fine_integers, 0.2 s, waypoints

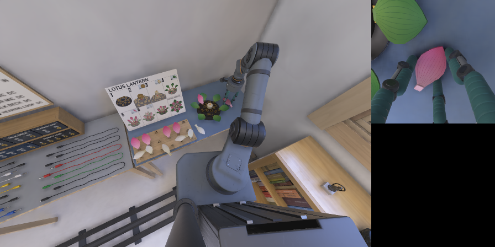R 598 -198 13, 1 0 -100, 99 13 1, 54. Base. Head -4 61. Camera 6 164 759, 48 -3 -88, -7 -100 0
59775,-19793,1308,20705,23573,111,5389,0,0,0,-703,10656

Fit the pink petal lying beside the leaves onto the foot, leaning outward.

59126,-19046,3708,20261,24320,470,4277,0,2,0,-726,10647
